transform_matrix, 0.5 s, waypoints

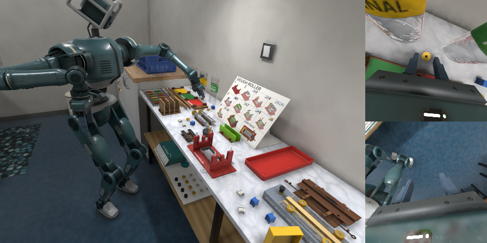R 270 -347 179, 0 1 -100, 51 -86 -1, 66. L 459 590 35, 28 41 -87, 83 -56 1, 37. Base. Camera 908 -842 597, -34 81 -48, 91 41 4
right matrix: 0.857 0.515 0.004 0.270 0.515 -0.857 0.012 -0.347 0.010 -0.009 -1.000 0.179; gripper: 0.066
left matrix: 0.481 0.830 0.283 0.459 0.720 -0.558 0.412 0.590 0.499 0.005 -0.866 0.035; gripper: 0.037
base: 0.000 0.000 0.000

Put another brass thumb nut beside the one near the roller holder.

right matrix: 0.857 0.515 -0.004 0.270 0.515 -0.857 0.010 -0.346 0.001 -0.011 -1.000 0.179
left matrix: 0.484 0.828 0.285 0.465 0.718 -0.561 0.411 0.599 0.500 0.006 -0.866 0.016
